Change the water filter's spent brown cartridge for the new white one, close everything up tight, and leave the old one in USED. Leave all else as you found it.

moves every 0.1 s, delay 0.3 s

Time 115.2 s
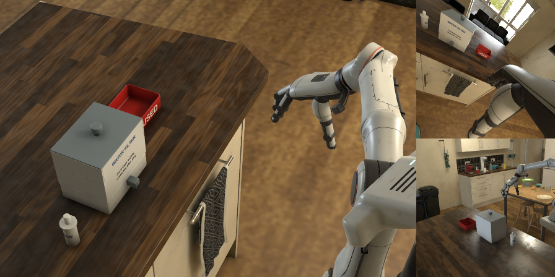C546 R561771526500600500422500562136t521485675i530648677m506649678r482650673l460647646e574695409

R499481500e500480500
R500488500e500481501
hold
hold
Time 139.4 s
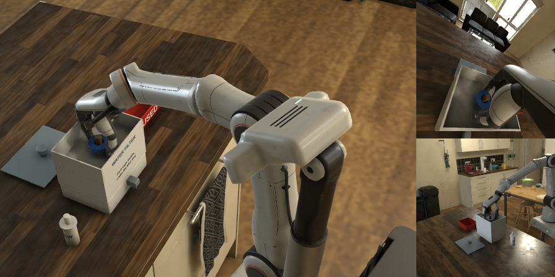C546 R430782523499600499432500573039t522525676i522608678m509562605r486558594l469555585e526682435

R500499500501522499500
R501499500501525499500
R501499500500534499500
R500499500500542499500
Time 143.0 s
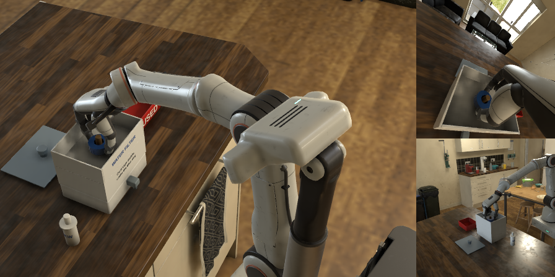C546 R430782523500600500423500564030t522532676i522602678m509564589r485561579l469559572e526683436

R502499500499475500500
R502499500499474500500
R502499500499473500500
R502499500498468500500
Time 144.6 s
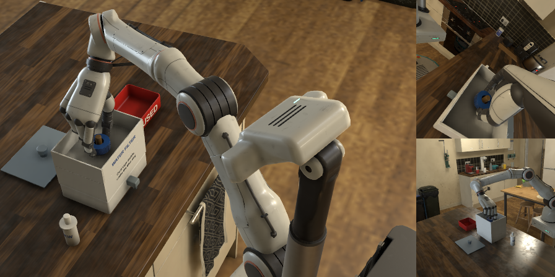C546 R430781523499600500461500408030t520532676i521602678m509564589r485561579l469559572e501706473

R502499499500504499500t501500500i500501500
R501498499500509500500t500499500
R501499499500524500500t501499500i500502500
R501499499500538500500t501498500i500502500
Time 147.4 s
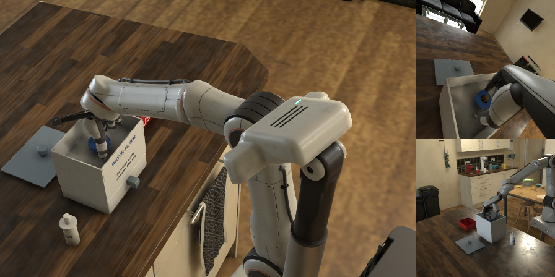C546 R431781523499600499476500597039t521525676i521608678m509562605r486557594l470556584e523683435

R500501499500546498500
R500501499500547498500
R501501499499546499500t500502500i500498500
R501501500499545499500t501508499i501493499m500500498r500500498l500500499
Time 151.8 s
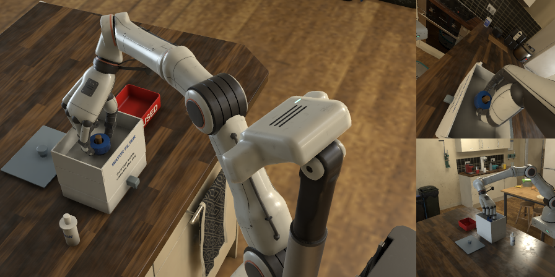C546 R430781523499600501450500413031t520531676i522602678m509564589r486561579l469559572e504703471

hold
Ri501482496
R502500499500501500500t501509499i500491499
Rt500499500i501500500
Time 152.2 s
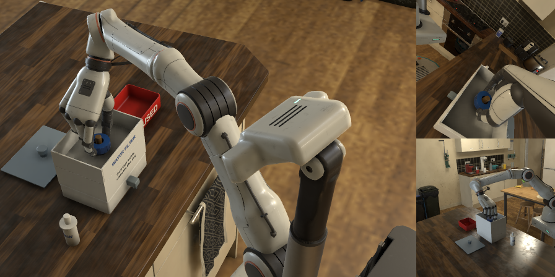C546 R430781523500600500461500408031t520531676i522602678m509564589r486561579l469559572e500707474

R502500500500504500500i501501500
R501500500500510500500t501499500i501502500
R501499500500524500500t501498500i500502500
R501499500501537500500t500497500i500502500
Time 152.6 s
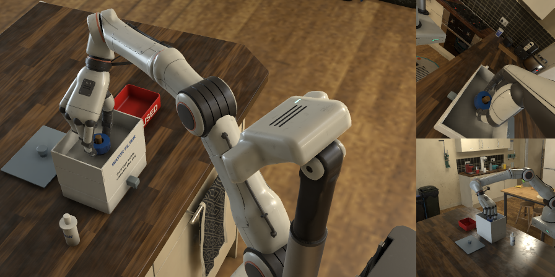C546 R430781523500600500461500408032t520530676i522602678m509564589r486561579l469559572e500706474

R502498500501544501500i500502500
R501497499501547502500
R501497499502546502500
R502498500502543501500t501499500m500499504r500499502l500499502
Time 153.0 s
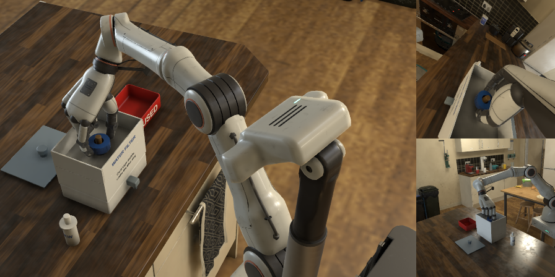C546 R430782523502600499432501426036t520528676i523606678m509564589r486561579l469559572e506700468

R502498500502540501500m500499507l500500504
R501498499502534501500i499500500m500499507r501499502l499500504
R501497499503529501500i499499500r500499503l501500502
R501498499502526501500l501499501
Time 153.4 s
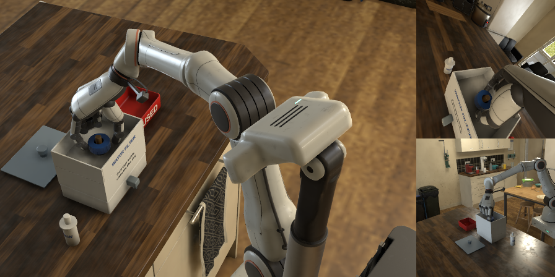C546 R430781523502600498402501478038t520526676i523607678m509564589r486561579l469559572e518688453

R500498499502524501500r499499503l501499501
R501498499502524500500r500499502
R501498499501522500500r500500502l501499501
R500498499501519500500m500499503r500500503l501498503
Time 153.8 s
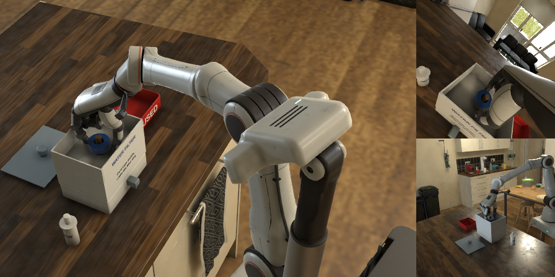C546 R430781523500600498405501532038t521526676i522607678m509562596r486559584l469559576e524684442

R500499499501519499500l501499502
R500499499501519499500
R500499499501520500500r500500501l501500501
R501499499501521500500
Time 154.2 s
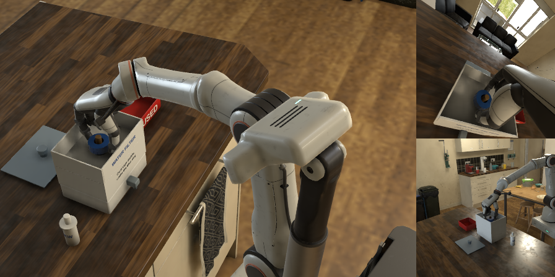C546 R431781523499600499421500562038t521526676i522607678m509562597r486558586l469557578e526683436

R501499499501521499500i500501500m500500503r500500503l500500502
R500499500501521499500m500500504l500500502
R500499500501522499500r500500503l500500502
R501499500500525499500m500500503r500499502l501500502
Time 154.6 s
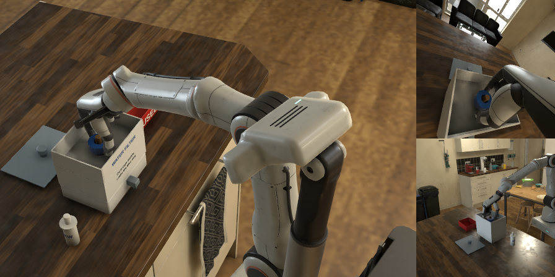C546 R430781523499600499444500583037t521526676i522606678m509561599r486558588l470556580e526682434

R501499500500534498500r500499502l501499502
R500499500500542498500r500499502
R500499500501546498500m500501501
R500500500501547498500l500500501
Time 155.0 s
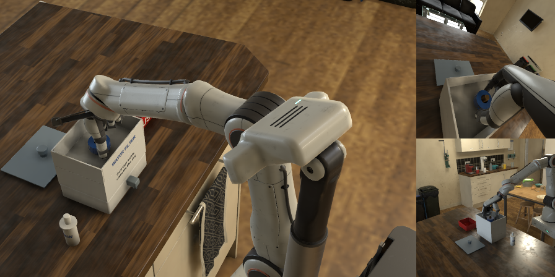C546 R430781523499600499476500597038t521526676i522607678m509561603r486558592l469556583e523683435

R500500500500547498500
R500500499499547499500
R501501499499546499500t500502500i500499500
R501501499499545499500t501508499i501494499m500500499r500500499l501500499
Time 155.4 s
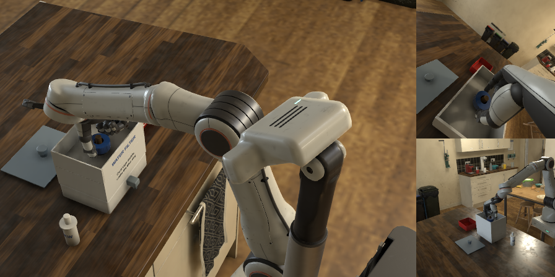C546 R430781523499600501541500591038t521526676i522607678m509562605r486557593l470555584e508688441

R501501499499542499500t500504500i500497500m500500501r500500501l501500500
R501501499498527499500t500500501i499496500
Ri499498501m500500501r500500501
R501500499499498500500t501499500i500496500
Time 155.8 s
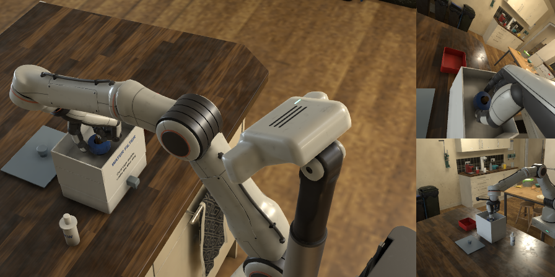C546 R430781523499600502590500543036t521527676i522606678m509562605r486557593l470556585e491699452

R501499499500490500500t501506499r500500499
R501499499500476500500t501514498i501489498m500500496r500501497l500500497
R501498500499463500500t501521496i502482496m500499495r500500496l501500496
R502498500500456500500t501522496i503480496r500500496
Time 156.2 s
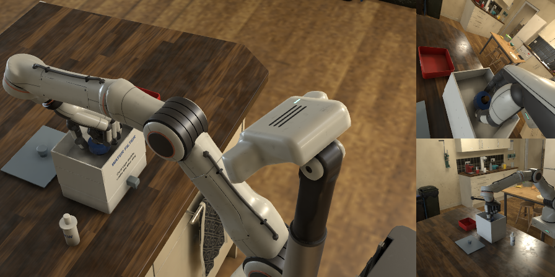C546 R430781523500600500598500522034t521527677i521603678m509562606r486557594l470556585e486705456

R502498500500453501500m500500495r500500496l501501496
R502498499500453501500i502481496m500500495r500500496
R502498499500452501500r500500496l501501497
R502498499501453501500m500500496r500501496l500501497
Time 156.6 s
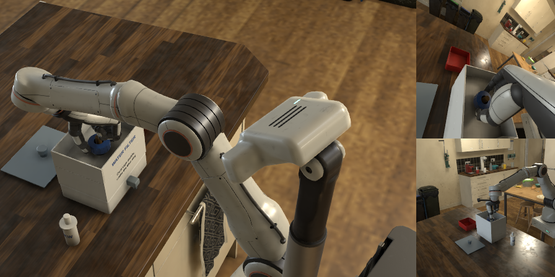C546 R430781523501600500575500566030t522530677i522601678m509561601r486557590l470556581e496695448

R502498499501456502500m500500496r499501496l500501497
R502498499500461502500
R502499499500465502500m500501496r499501496l500501497
R502499499500472502500
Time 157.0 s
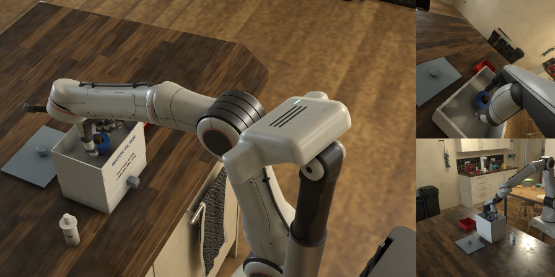C546 R430781523501600500513500599029t522531677i521601678m509561596r487557586l470557577e514685438

R502498499500477501500
R502499500500479501500t500519496m500502498r500502498l500501499
R502499500499480501500
R503498500499480501500
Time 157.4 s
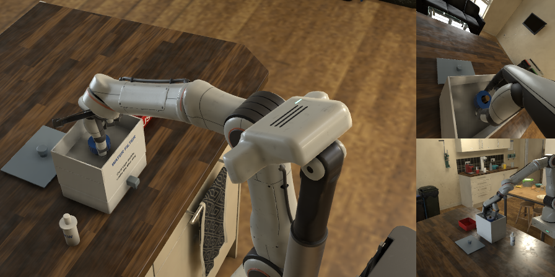C546 R430781523501600500466500594029t522531677i521602678m509562592r486558582l469558574e524683434

R503499500499480501500
R503499500500480501500
R503499500500480500500
R502499500499480500500
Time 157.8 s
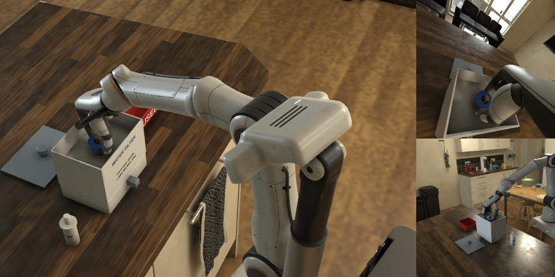C546 R430781523500600500435500576031t522531677i521602678m509564589r486560580l469559573e526682435

R502499500499480500500
R503499500499478500500
R503499500499475500500
R502499500498473501500
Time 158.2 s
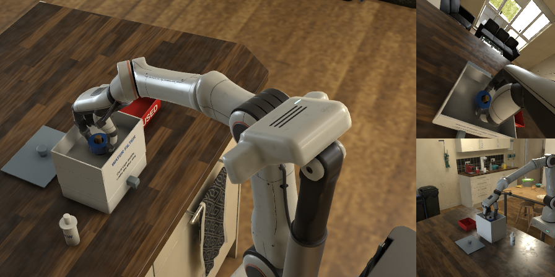C546 R430781523501600501415500552030t522532677i521602678m509564589r486560580l469559573e526683437

R502499500498471500500
R502499500499467500500
R502499500499462500500
R502499500498458500500
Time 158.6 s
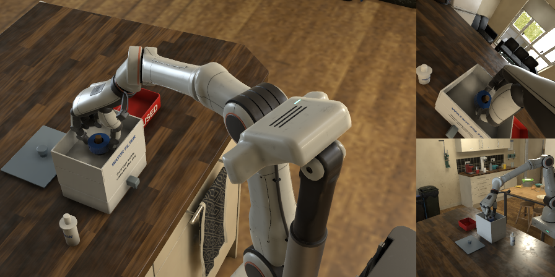C546 R430781523500600501402500518030t522532677i521602678m509564589r486560580l469559573e523685444

R502499500498455499500t500518496i503480496r499502499
R502499499498453499500
R502499499498454499500
R502499499499457498500
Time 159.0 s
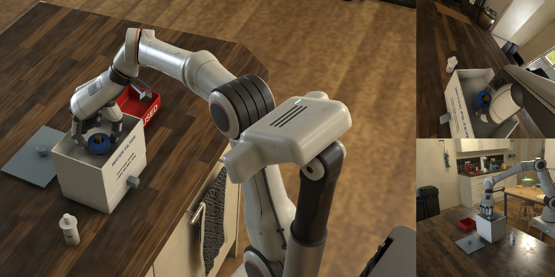C546 R430781523499600501407500463030t521532677i521602678m509564589r486560580l469559573e515690457

R501499499499470498500
hold
R502499499499498498500
hold
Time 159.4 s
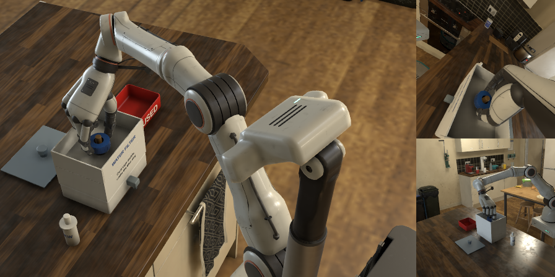C546 R430781523498600501451500413030t519532677i521602678m509564589r485561579l469560573e503703471

Rt503516497i502483496
Rt502507499i501492499
R502499499500501500500t501500500i500501500
R502499499500503500500t500499500
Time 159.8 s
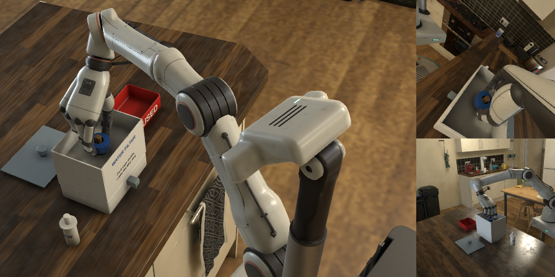C546 R430781523500600500461500408031t519531676i521602678m509564589r485561579l469560573e501706474

R501499500500507500500t500499500i500502500
R501499500500519500500t500498500i500502500
R501499500501533500500t500496500i500504500
R502498499501543500500t501496500i500505500m500498507r500498506l501497504
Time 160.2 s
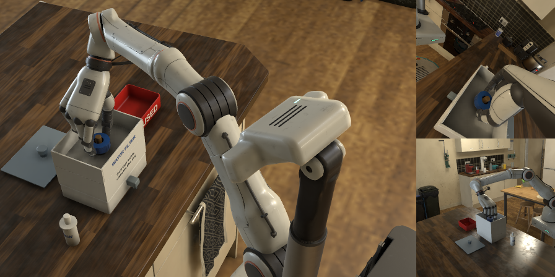C546 R430781523500600500460500408033t519530677i521603678m509564589r485561579l469560573e501706473

R501498499501546501500t502497500m500497510r500498505l500498504
R501498500501546502500i501500500m500497511r500497510l501497508
R501498500502546502500t502500500i500499500m500500509r500499506l501499504
R502498500502542501500t501500500m500501506r500500505
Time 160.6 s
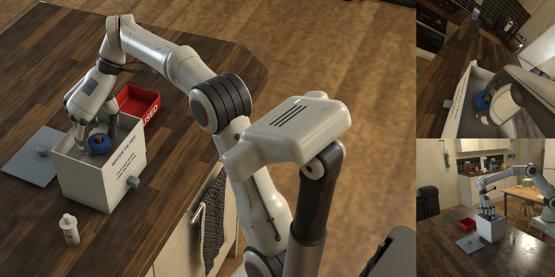C546 R430781523502600499424501435038t519526677i521608678m509564590r485561580l469559573e509697466

R501498499502536501500i500499500r500500503l501500502
R501498499502531501500m500500502r500500503
R501498499502527501500r500500503l501500502
R501498499502526501500r500499502l500500503
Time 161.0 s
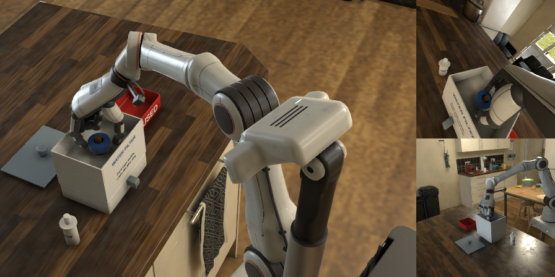C546 R430781523501600498400501496039t521525677i521608678m509562603r486558589l469556580e519687450

R501498499502523500500r500499502
R501498499502520500500l501500502
R500499499501520500500
R500499499501520500500
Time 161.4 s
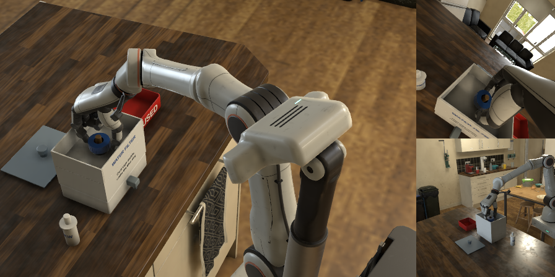C546 R430781523500600498408501540038t521525677i521608678m509562605r486558593l470556583e525683440

R500499499501519499500
R500499499501519499500
R500499499501520500500
R501499499501520500500
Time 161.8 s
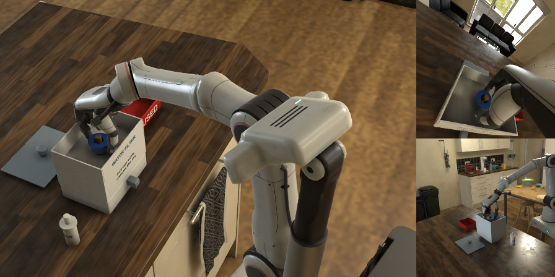C546 R430781523500600499425500566038t521525677i521608678m509562605r486557594l470556585e526682435

R501499500501521499500
R500499500500521499500
R500499500500525499500
R501499500501533499500
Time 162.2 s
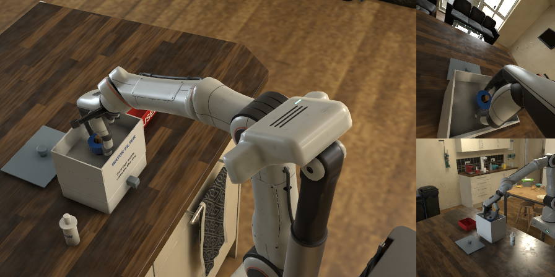C546 R430781523499600499448500585038t521525677i521608678m509562605r486557594l470556585e526682434

R501499500501539499500
R500499500500542499500
R500500500500545498500
R500500500500547498500
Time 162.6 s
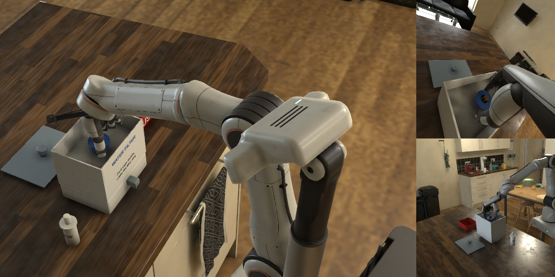C546 R431781523499600499479501598038t521525677i521608678m509562605r486557594l470556585e521683435

R500500499500547498500
R501501499500546498500t500502500i500498500
R501501499499545499500t501507499i501494499m500500499r500500498l500500499
R501501500499543499500t500504500i500496500m499500500r501500500l500499500
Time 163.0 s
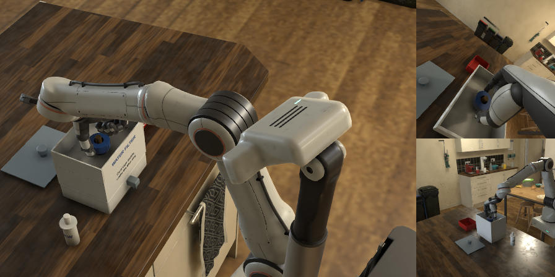C546 R430780523499600500543500590038t521525677i521608678m509562605r486557594l470556585e506689442

R500501500499528499500t501500500i499495500r500500501
R501501500499510499500t500499500i499497500r500500501l500500501
R502499499499498500500t500503500
R502499499499490500500t500512498i501490498m500500497r500500496l501501497
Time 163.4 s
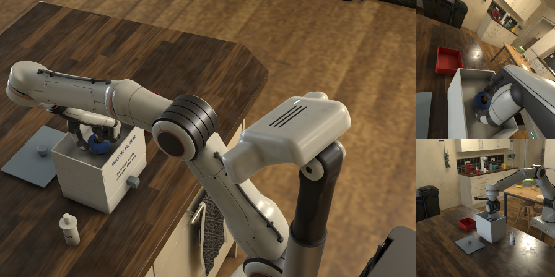C546 R430780523499600501594500535033t521528676i522603678m509562605r486557593l470556584e489701453

R501499499499476500500t501519497i502483497m501500495
R501499500500463500500t501520496i502482496r500500496l501501496
R502498500500455501500t501520496i502481496m500500495r500500496l501501496
R502498499500453501500i502481496m500500496r500500496
